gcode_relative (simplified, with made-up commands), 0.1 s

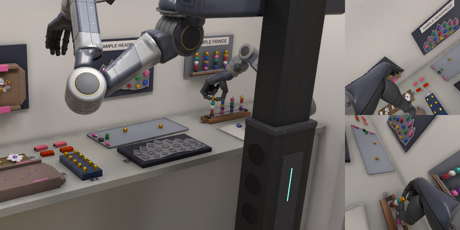R 453 -241 903, 4 3 -100, 76 65 5, 7, tips 17 31 106, 18 61 108, 6 43 74, -10 40 66, -22 39 60. L 354 401 1149, 0 0 -100, -100 0 0, 96, tips 15 12 123, 21 -106 124, 4 -106 125, -13 -107 122, -28 -104 102. Base. Camera -941 947 1434, 77 -55 -31, -57 -82 6

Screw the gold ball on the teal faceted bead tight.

T1 G91 G1 X0.7 Y0.2 Z0.1 A-0.1 B-0.1 C7.0 S7.2
T2 G91 G1 X0.6 Y-0.4 Z-0.1
